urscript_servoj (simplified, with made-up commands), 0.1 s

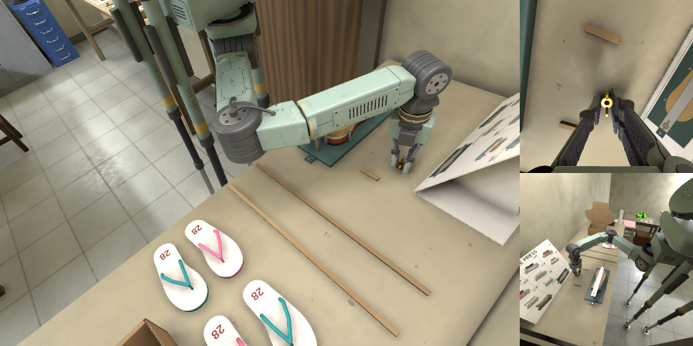R joints 43 92 -85 106 -86 94 -46, 706 89 20, 0 0 -100, 94 33 1, 15. Torso joints 618. Base. Camera 917 -437 632, -57 33 -76, 66 74 -17
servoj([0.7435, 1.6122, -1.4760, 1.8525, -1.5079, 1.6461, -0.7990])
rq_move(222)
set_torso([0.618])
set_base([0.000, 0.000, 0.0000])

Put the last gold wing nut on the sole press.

servoj([0.7431, 1.6204, -1.4666, 1.8507, -1.4977, 1.6527, -0.7991])
rq_move(237)
set_base([0.000, 0.000, -0.0001])
